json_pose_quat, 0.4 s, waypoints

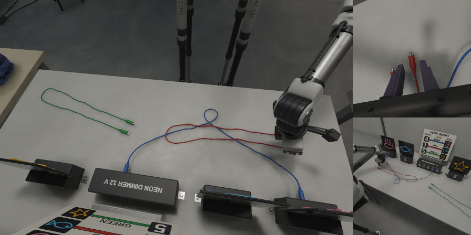R 692 293 40, 5 44 -90, 99 -12 -1, 29. Base. Camera 930 -28 626, -45 -12 -89, -15 99 -5
{"arm": {"position": [0.692, 0.293, 0.040], "rotation": [0.152, -0.731, -0.644, -0.168], "gripper": 0.029}, "base": [0.000, 0.000, 0.000]}

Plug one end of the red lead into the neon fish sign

{"arm": {"position": [0.693, 0.302, 0.020], "rotation": [0.149, -0.733, -0.642, -0.171]}}
